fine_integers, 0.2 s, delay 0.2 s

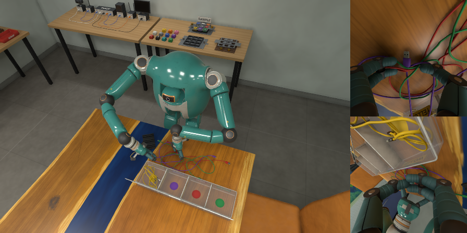R 473 16 845, -12 67 -73, -55 -66 -51, 0, tips 0 -7 130, 12 3 131, -12 3 131. L 347 116 768, 5 4 -100, 70 71 6, 42, tips 0 30 129, 12 -30 131, -12 -29 131. Base. Camera 1052 434 2017, -60 -28 -75, -38 93 -4
47310,1587,84545,-23493,6445,4101,0,0,-707,13018,1152,287,13095,-1151,287,13119,34733,11591,76819,11867,28735,880,4227,0,2995,12912,1152,-2957,13068,-1151,-2927,13077,0,0,0

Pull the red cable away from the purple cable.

47134,1702,84421,-23493,6455,4131,0,0,-78,12596,1152,-180,12789,-1152,-170,12771,34735,11604,76769,11865,28756,882,4439,0,3015,13012,1151,-3135,13186,-1151,-2862,13092,-2,22,1
